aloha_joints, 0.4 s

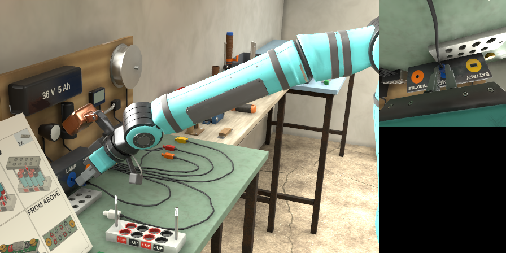R joints -12 5 111 -31 23 41, 820 113 46, 70 -6 -71, 8 100 0, 13. Camera 242 1153 587, 28 -90 -33, -95 -30 3
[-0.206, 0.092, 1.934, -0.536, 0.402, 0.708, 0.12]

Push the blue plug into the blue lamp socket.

[-0.200, 0.115, 1.907, -0.522, 0.402, 0.690, 0.00]
